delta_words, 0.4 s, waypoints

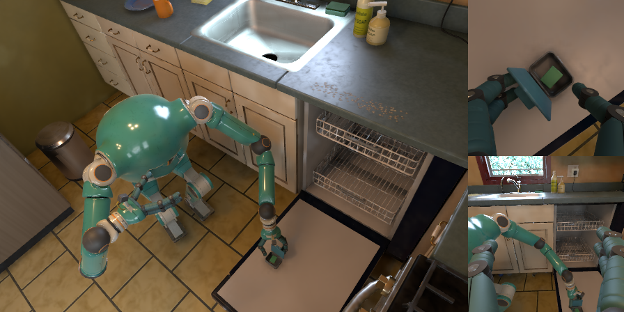R -346 803 570, 67 7 74, 74 -3 -67, 126, tips 0 -75 146, 12 74 147, -12 74 147. L -30 1472 623, 5 92 -39, -99 0 -13, 70, tips 0 44 146, 12 -43 147, -12 -43 147. Camera 1729, -11 77 63, 99 15 0

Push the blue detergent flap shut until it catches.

R left 1 tipaway 0 L left 30 near 35 tipnear 7 cw 2 tipright 1 close 1t500500500i500500500m500499500
